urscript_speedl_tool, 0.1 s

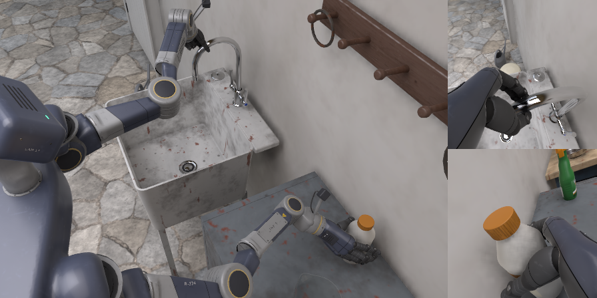R 376 1002 548, 82 47 32, 37 -1 -93, 96, tips 15 -12 123, 21 106 124, 4 106 125, -13 107 122, -28 104 102. L -87 811 1230, 52 85 11, 47 -18 -86, 11, tips 14 -34 123, 23 -60 125, 7 -61 125, -10 -43 56, -22 -42 51. Camera 2002, -2 75 67, 100 3 0

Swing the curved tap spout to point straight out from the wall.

speedl(in_tool([0.001, 0.003, 0.014, 0.00, 0.00, 0.00]), a=5) # right
rq_move(0) # right
set_thumb([0.000, 0.000, 0.000]) # right
set_index([0.000, 0.000, 0.000]) # right
set_middle([0.000, 0.000, 0.000]) # right
set_ring([0.000, 0.000, 0.000]) # right
set_little([0.000, 0.000, 0.000]) # right
speedl(in_tool([0.005, -0.019, -0.003, 0.00, 0.00, 0.00]), a=5) # left
rq_move(255) # left
set_thumb([0.009, 0.011, 0.010]) # left
set_index([0.000, 0.000, 0.000]) # left
set_middle([-0.001, 0.010, 0.001]) # left
set_ring([0.000, 0.000, 0.000]) # left
set_little([0.000, 0.000, 0.000]) # left
